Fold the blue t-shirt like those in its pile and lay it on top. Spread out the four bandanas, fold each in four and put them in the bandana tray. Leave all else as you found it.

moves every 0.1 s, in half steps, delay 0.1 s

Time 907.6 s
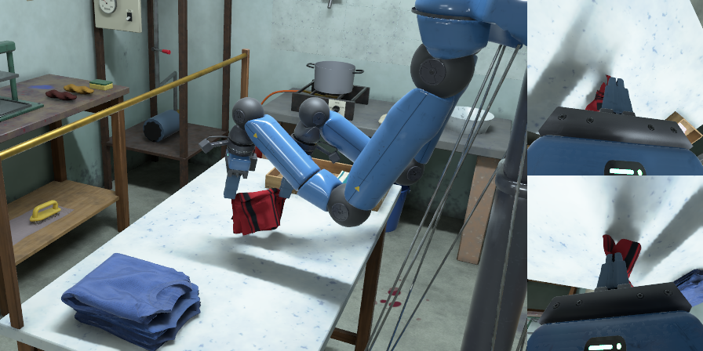C523 R520659592474597501514505401003e601643612 L486659586483598511487487598002e555639541

R499498498 L497498499
hold
L500500500
hold
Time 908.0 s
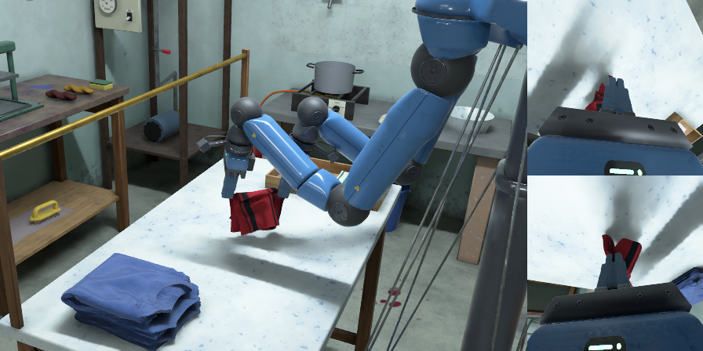C523 R519659591474596501514504401003e600643611 L485659586482598512487486598002e554639541

hold
hold
hold
hold
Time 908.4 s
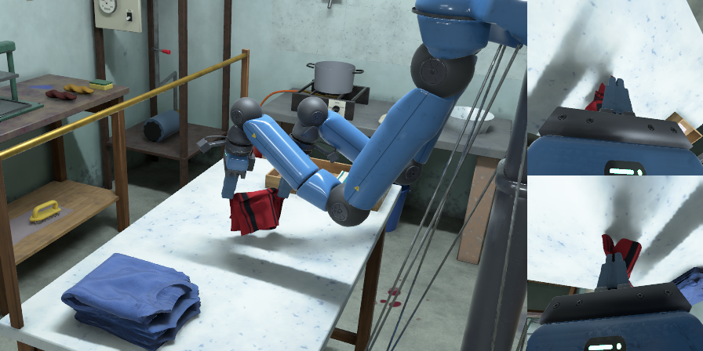C523 R519659591474597501514504401003e600643611 L485659586482598511487486598002e554639541

hold
hold
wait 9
R502498499 L500498500
L498498501
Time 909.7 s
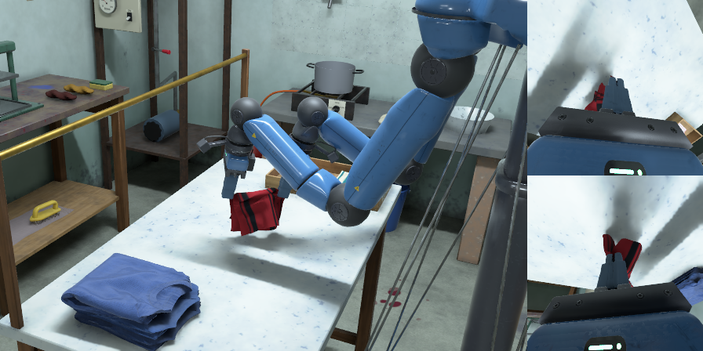C523 R519659591474597501514504401003e600643611 L485659586482598511487486598002e554639541

R504498500498500501500 L497496499
R504496500
L498498501
hold
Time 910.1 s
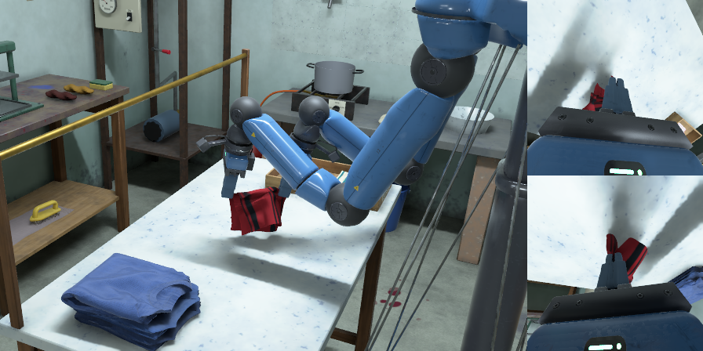C523 R520658591473596500514504401003e601643612 L484658586483598511487486598002e554639541

hold
hold
hold
hold
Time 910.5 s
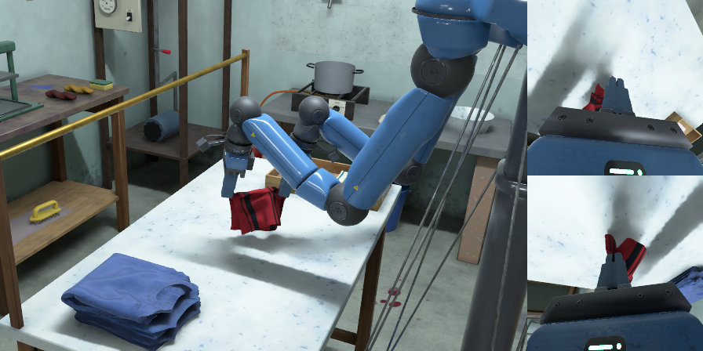C523 R520658591473596500514504401003e601643612 L484658586483598512487486598002e554639541

hold
hold
hold
hold
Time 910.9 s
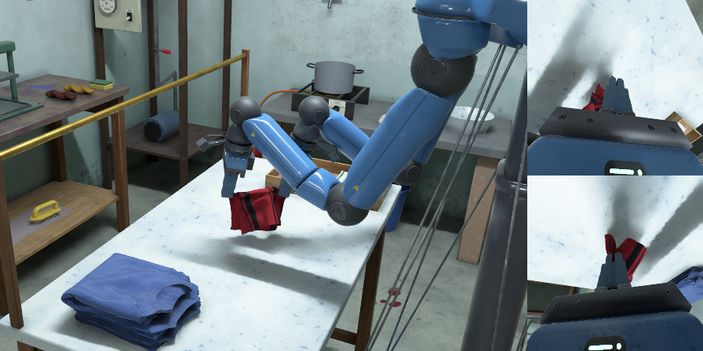C523 R520658591473596500514504401003e601643612 L484658586483598512487486598002e554639541

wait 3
B500499495
B501497483
B501494469
L499500503499500503500 B502491455
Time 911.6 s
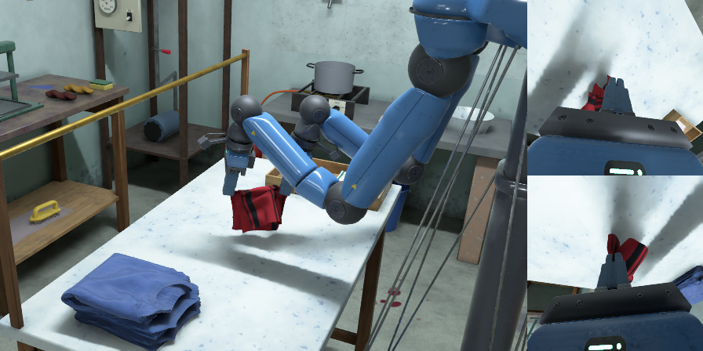C523 R521658595473596501510504401003e602643613 L485658591483598512491486599002e553639543

B502488444
B502487437
B502486432
B502486430
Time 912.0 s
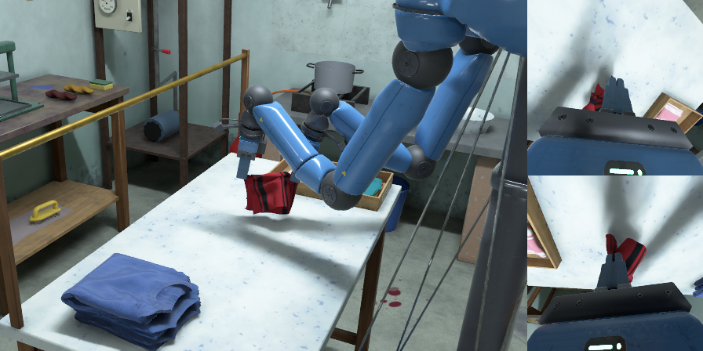C523 R530658619474596505492503400003e612643621 L494658622485598515509486599002e553639560

R502500499500500500500 B502487432
B501489439
B501490448
B502492459
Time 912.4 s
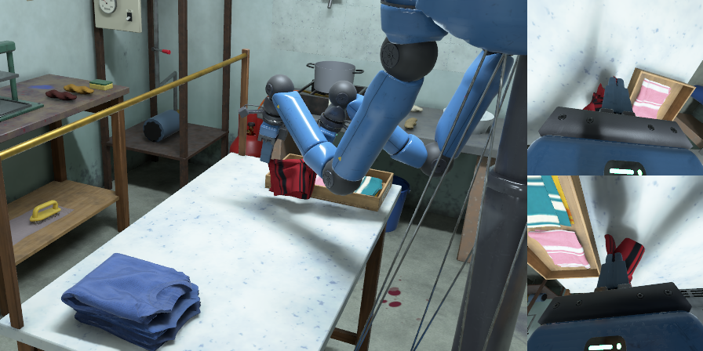C523 R545659643475596510473503404003e626643628 L510658652488598517528486595002e555639581

B502494472
B500497487
hold
hold
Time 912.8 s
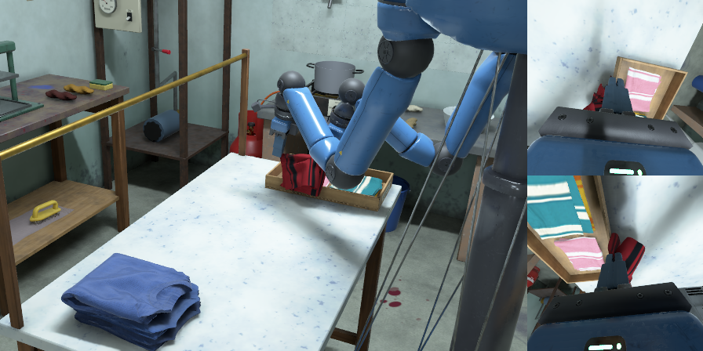C523 R552659650476596512466503406003e633643630 L518658662489598518535487593002e558639590

hold
hold
hold
hold
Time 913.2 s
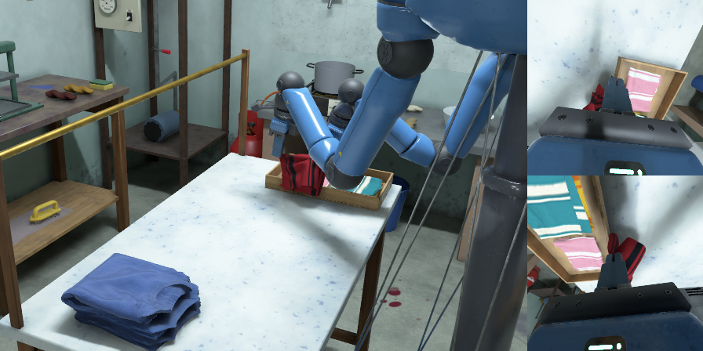C523 R551659650476596512466504406003e633643630 L517658662489598519535486593002e558639589

hold
R499502502 L499500504
R499504507497502497500 L499500510497502500500
R498508514495504496500 L500500518494504501500
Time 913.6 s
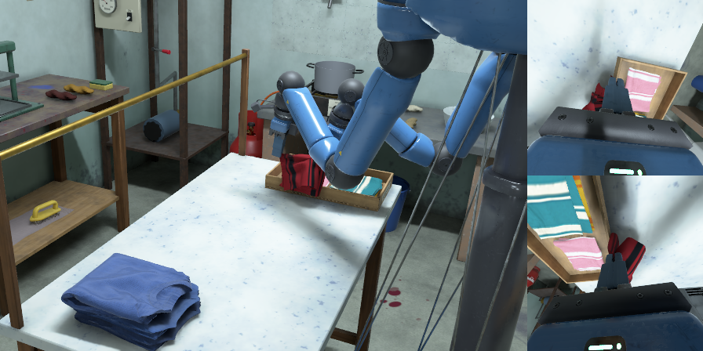C523 R551659650477596512466503406003e633643630 L517658662489598518535486593002e558639590

R497510519493504496500 L499502526492504501500
R499512523493504496500 L500504531492504501500
R499512526493504496500 L504504532491504498500
R502512525493502496500 L507504532491502498500
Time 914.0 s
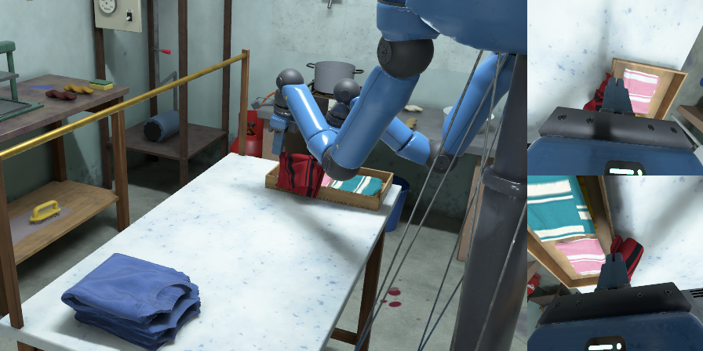C523 R551662655480598507463499407003e631642632 L517659668490599512538492592002e556636596

R505510525495502496500 L507504532490502499500
R508510525494500498500 L510506532488502498500
R512510526494500498500 L513508529488500495500
R512510526496500499500 L513508529488498495500
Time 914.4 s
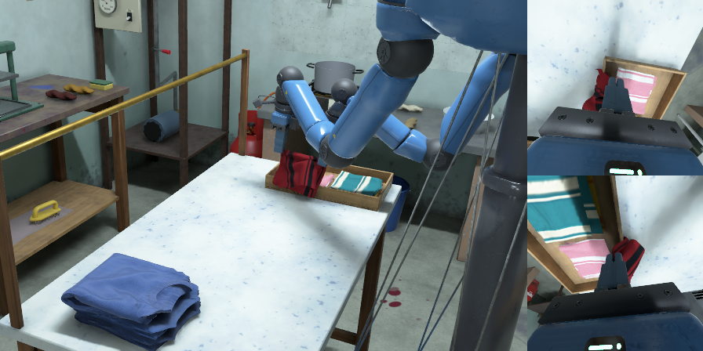C523 R552664661482598502463495407003e630642636 L520661676493600502538501592002e555629606

R512508526496500499500 L514510530490500494500
R512508526497500497500 L513510529491500495500
R511510525498500496500 L513512529494500498500
R511512525498500496500 L513514529497500497500
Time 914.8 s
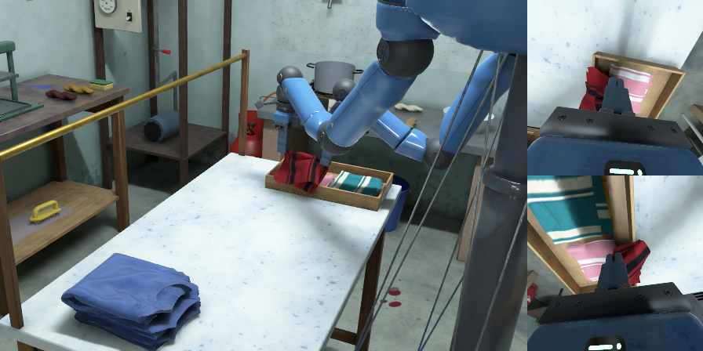C523 R555666667483599500463494407003e631642637 L522663682496600495538506592002e554624612

R511512525497500495500 L511514527
R511514525498500493500 L509516526498500499500
R511516525499500494500 L509518526
R511516525497500495500 L509518526499500502500
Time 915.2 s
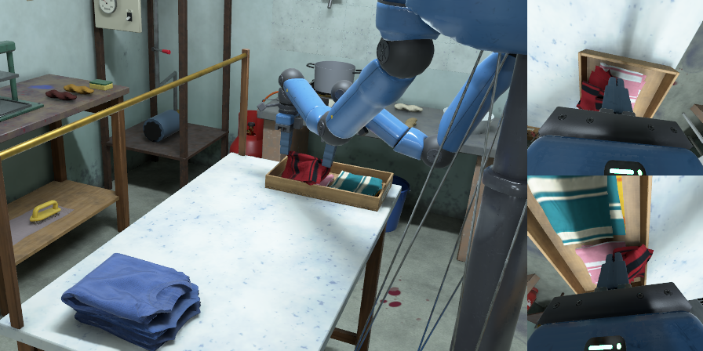C523 R557669672488599498463494407003e630641640 L525667688498600493538507592002e554620617

R510516522497500495500 L509518526499500502500
R510518522494500495500 L511520525497500500500
R510520522493500496500 L511520525496500502500
R509520523494500498500 L509520523
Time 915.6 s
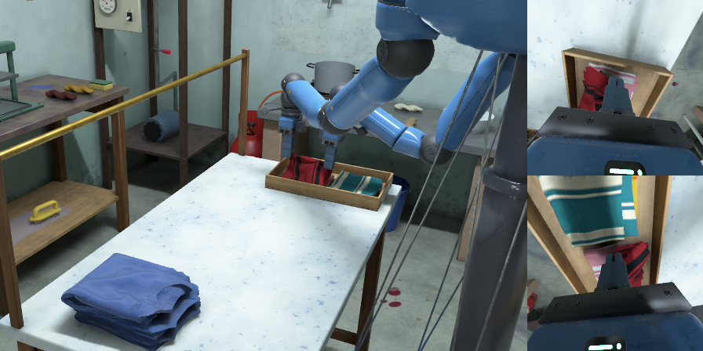C523 R559673677491599494463491408003e630641642 L527672694497600491538509592002e554614622

R509520523495500496500 L509520523
R510518522497500497500 L509522523503500503500
R509518520497500497500 L509520523505500504500
R509516518 L509518520507502504500
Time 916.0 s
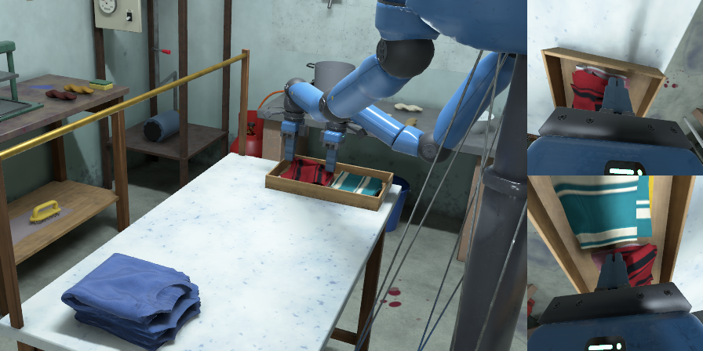C523 R561678683493599491462489408003e629640645 L529677699495600491537510592002e555607628

R508512515498500499500 L509516518509502505500
R507510511 L505512512507500504500
R504506508 L504508508506500502500
R502504504 L502504504503500503500
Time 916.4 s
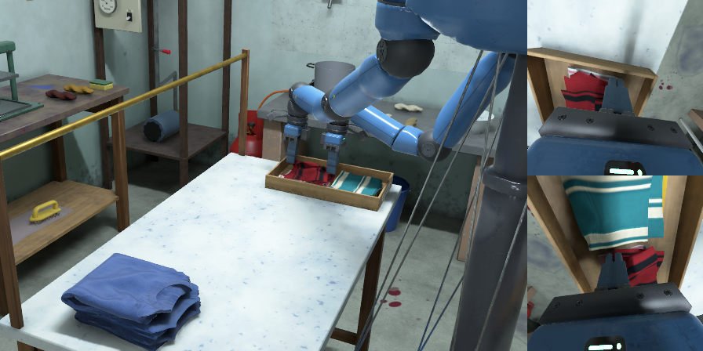C523 R562681686494599489462488408003e629640646 L531680703493600497538506592002e556607629

hold
hold
L500500500
hold
hold
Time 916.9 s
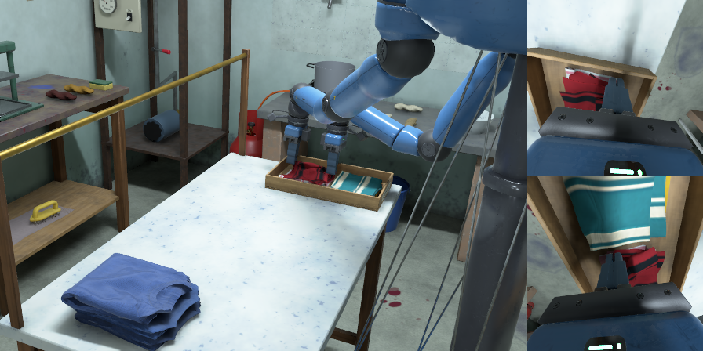C523 R563681686494599490462488408003e629639647 L531681703492600498538505592002e557607629

R498496496 L498494496498500499500
R498492493502500501500 L496490492497500497500
R495488488504500501500 L495486488497500495500
R494486482506500499500 L493482484495500493500
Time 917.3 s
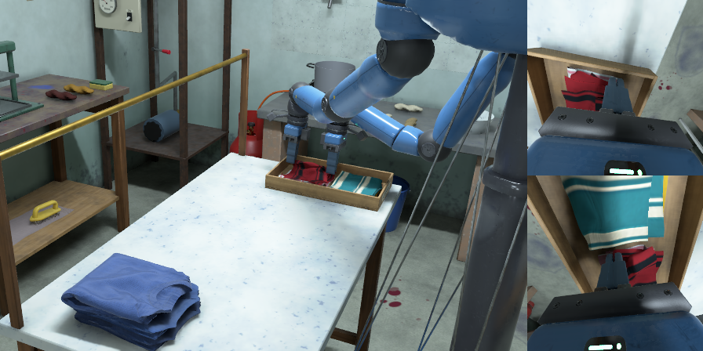C523 R562680686494599490463489408003e630640646 L531680702493600497538506592002e556607628

R492486478506500499500 L491478477495500496500
R491486477504502498500 L489478475497500497500
R492484475504500498500 L489480473498500496500
R491486474504500498500 L489480473500500497500
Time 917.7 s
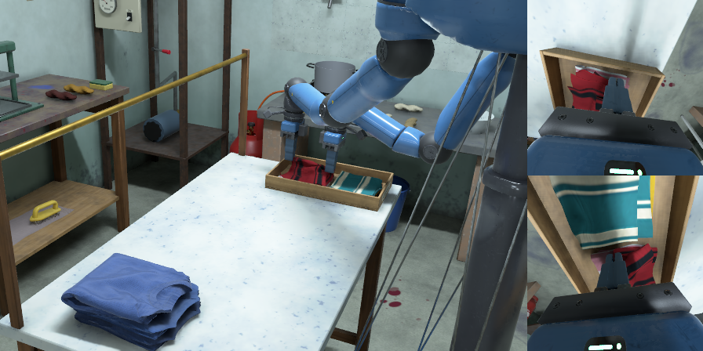C523 R560677681494600494462493408003e629640644 L529675698497600494538507592002e555611625

R491490474 L487484471501500498500
R491490474501500498500 L487486469503500500500
R491492474503500500500 L487488469504500498500
R489492473504500498500 L486490470504500498500
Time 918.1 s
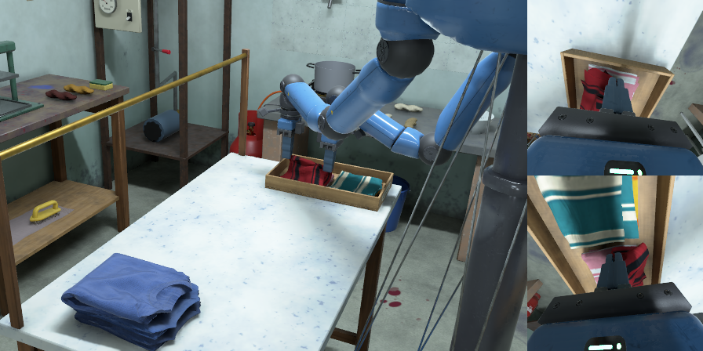C523 R558675675495600497462495408003e628640641 L526672691498600495538505592002e554618619

R489494473 L487492469503500500500
R491496474501500498500 L487494469503500500500
R492498478503500500500 L487496471
R493498481 L489496475501500498500
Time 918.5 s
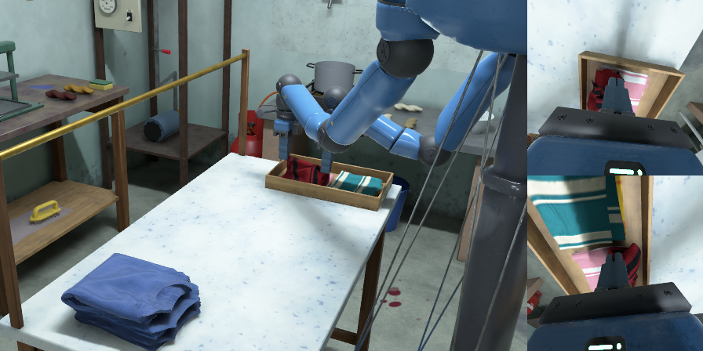C523 R556674670496600499462498407003e627640639 L523670684499600498538502592002e554624612

R494500485501502498500 L493496481501500498500
R498500490 L495498488503500500500
R499500494 L497500495
hold
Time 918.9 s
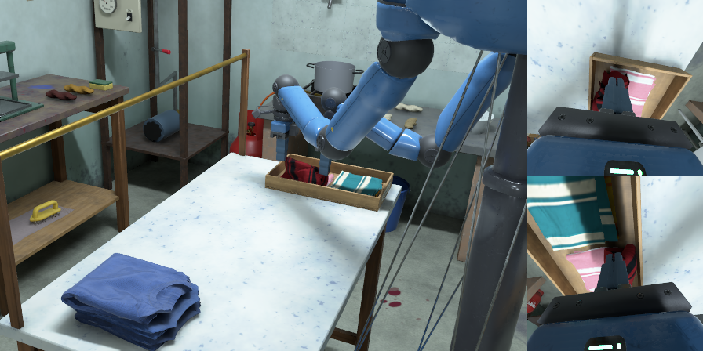C523 R554673666496600501462500408003e627640638 L522669680500600500538500593002e553627609

hold
hold
hold
R501498498 L500496500
R501488498e501488498 L500486500e499488502
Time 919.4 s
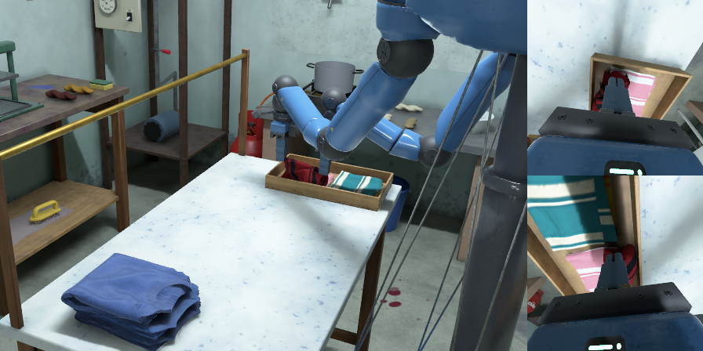C523 R554673666496600501462499408003e627640638 L521669680500600500538500593002e553627608

R501470498e501470498 L500470500e499470502
R500458500e500460500 L500458500e499458502
R501456498e500458500 L501456498e499458502
R501462498e501460498 L500462497e500460500
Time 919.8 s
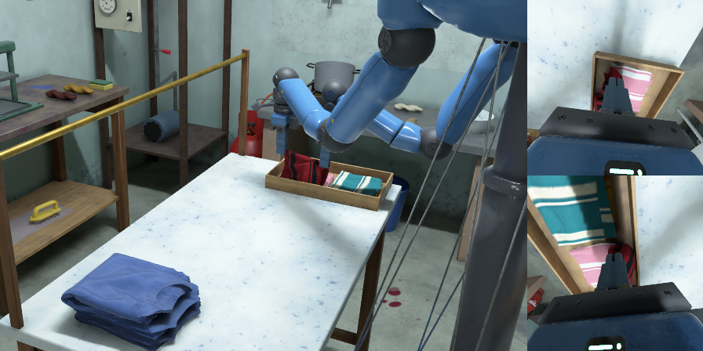C523 R554666666496600501462499408003e627635638 L521662680500600500538500593002e553621608

R500476500e501472498 L498474499e500470500
R500492500
hold
hold
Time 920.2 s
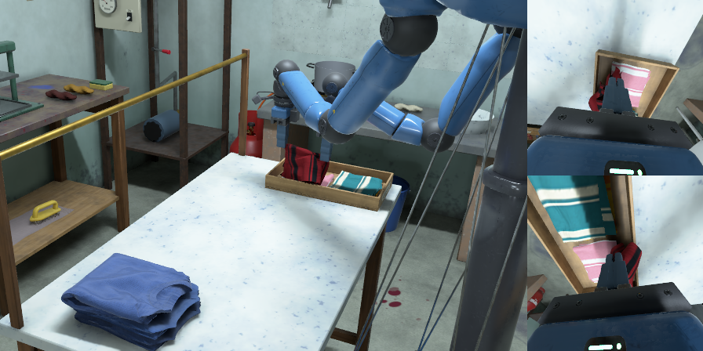C523 R554662666496600501462500408003e627629638 L521658680500600500538500593002e553615608

hold
hold
hold
hold
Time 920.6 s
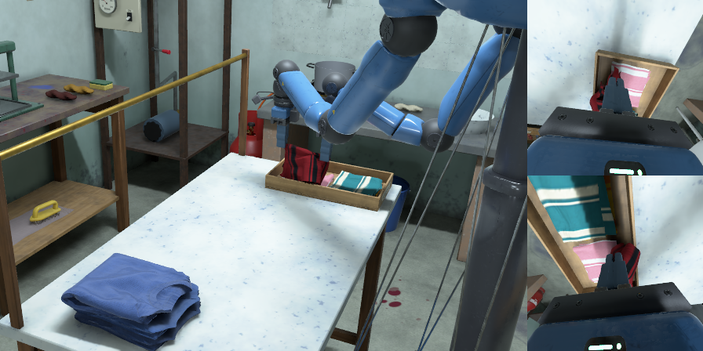C523 R554662666496600501462499408003e627629638 L521658680500600500538500593002e553616608

hold
hold
hold
hold
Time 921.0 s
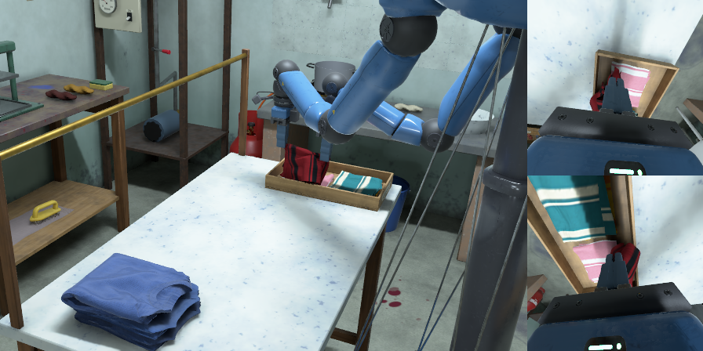C523 R554662666496600501462499408003e627629638 L521658680500600500538500593002e553615608

hold
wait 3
R501496498502500501500 L500496500
R501492498 L500492500
R500486497502500504500 L500486497
